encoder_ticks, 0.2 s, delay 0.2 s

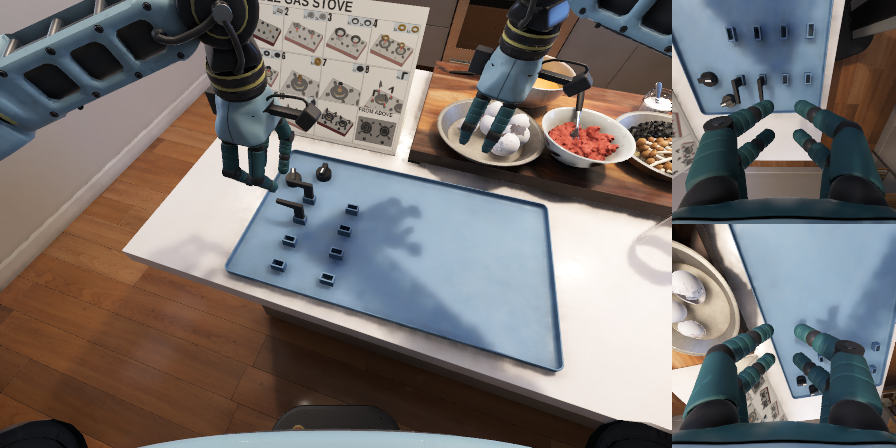R joints 109 44 -100 85 -77 94 72, 531 -231 198, 1 0 -100, -85 53 -1, 20, tips 19 -18 131, 19 18 131, -19 18 131, -19 -18 131. L joints 93 35 -77 103 -84 103 -131, 447 105 197, 1 -2 -100, -94 34 -1, 20, tips 19 18 131, 19 -18 131, -19 -18 131, -19 18 131. Torso joints 750. Base. Head 0 55. Camera 126 2 524, 57 0 -82, 0 -100 0
3287,2553,913,3016,1169,3116,2865,20,19,-18,131,19,18,131,-19,18,131,-19,-18,131,3108,2448,1174,3222,1090,3218,558,20,19,18,131,19,-18,131,-19,-18,131,-19,18,131,750,0,0,2048,2049,2674

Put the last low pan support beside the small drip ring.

3287,2554,913,3016,1169,3116,2863,20,19,-18,131,19,18,131,-19,18,131,-19,-18,131,3108,2446,1173,3220,1089,3218,559,20,19,19,131,19,-18,131,-19,-18,130,-19,18,131,750,-3,47,2062,2049,2674
